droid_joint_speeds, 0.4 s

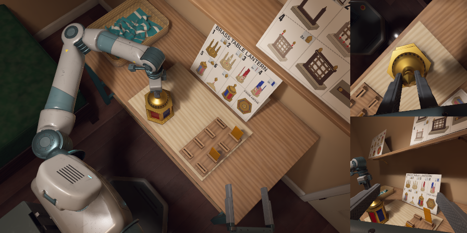R joints 23 33 41 137 -81 88 16, 470 -319 1198, 66 74 -7, 68 -64 -36, 128. L joints 95 46 -81 116 -81 100 -145, 529 225 1035, 0 0 -100, 59 80 0, 28. Torso joints 681. Base. Camera 212 -248 2166, 25 27 -93, 75 -67 0

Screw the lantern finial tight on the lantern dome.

[0.00, 0.00, 0.00, 0.00, 0.00, 0.00, 0.00, 0.00, 0.00, -0.01, 0.00, 0.00, 0.00, 0.00, 0.00, 0.65, 0.000, 0.000, 0.000, 0.000]
